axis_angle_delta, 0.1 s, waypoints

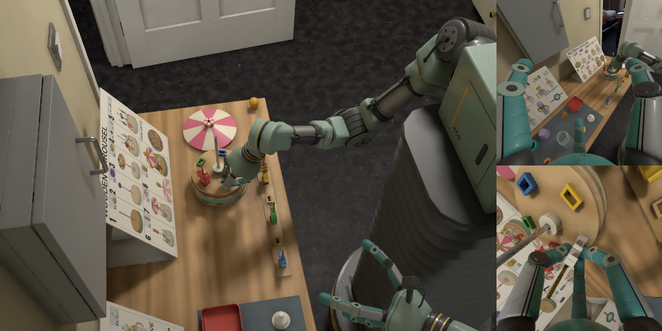R 585 -233 102, 41 -10 -91, -25 94 -21, 9, tips 0 -22 150, 8 4 147, -7 4 146. L 424 251 451, 67 -70 -25, -61 -71 34, 142, tips 0 82 147, 71 -41 147, -71 -41 147. Base. Camera 649 609 1406, -8 -56 -82, -99 17 -2

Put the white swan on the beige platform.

right position: 0.7 0.3 0.0; rotation: -0.01 0.01 -1.00 7.0; gripper: 0.0; thumb: 0.0 1.0 -0.3; index: -0.1 -0.6 -0.2; middle: 0.2 -0.8 -0.3
left position: 0.0 0.0 0.0; rotation: 0.54 -0.82 -0.17 0.1
base: 0.0 0.0 0.0
